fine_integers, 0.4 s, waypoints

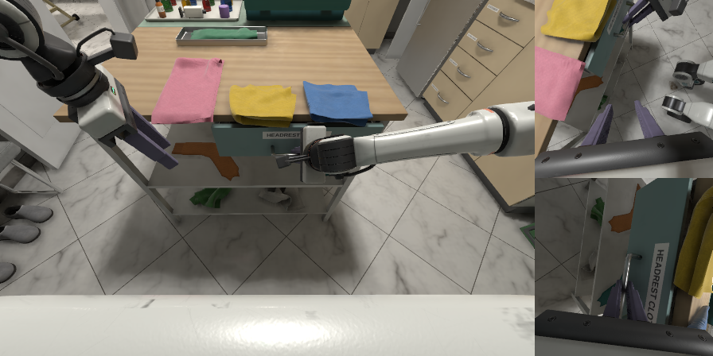R 547 -87 709, 65 14 -74, 75 1 66, 12. L 432 218 848, 17 -21 -96, -87 -49 -4, 50. Base. Head 0 55. Camera 142 0 1168, 57 0 -82, 0 -100 0
54723,-8691,70919,17815,18995,8237,1182,43196,21770,84778,26073,-15265,3840,5033,0,0,0,-13,9616

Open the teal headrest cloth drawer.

38381,-8715,70726,20442,21176,5264,0,43196,21726,84879,26074,-15270,3853,5033,27,5,3,-10,9614
